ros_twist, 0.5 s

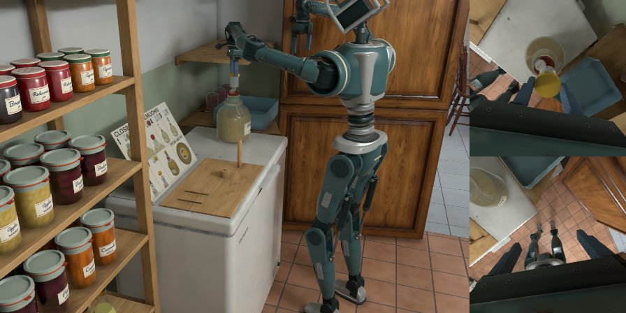R 399 -120 443, 0 0 -100, 0 -100 0, 110. L 591 158 339, 0 0 -100, 85 -53 0, 50. Base. Camera -842 1729 817, 62 -68 -40, -74 -67 0

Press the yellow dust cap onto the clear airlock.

right_twist: {linear: {x: 0.000, y: 0.000, z: 0.000}, angular: {x: 0.00, y: 0.00, z: 0.00}}
right_gripper: {position: 0.110}
left_twist: {linear: {x: 0.000, y: 0.000, z: 0.002}, angular: {x: -0.01, y: 0.01, z: 0.00}}
left_gripper: {position: 0.071}
cmd_vel: {linear: {x: 0.000, y: 0.000}, angular: {z: 0.000}}
